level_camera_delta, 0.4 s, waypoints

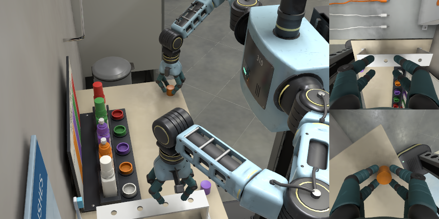R 25 959 1230, 0 100 0, 95 0 -32, 21, tips 19 -19 131, 19 19 130, -19 18 131, -19 -18 131. L 18 788 591, -1 100 0, -99 -1 -17, 40, tips 19 28 131, 19 -28 131, -19 -28 131, -19 28 131. Base. Camera 1789, 0 66 75, 100 0 0

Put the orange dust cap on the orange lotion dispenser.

R500507500500500500489t500507501i500494501m500493501r500507501 L500500500500500500499t499500500i500500500m500500500r500500500 B500500500
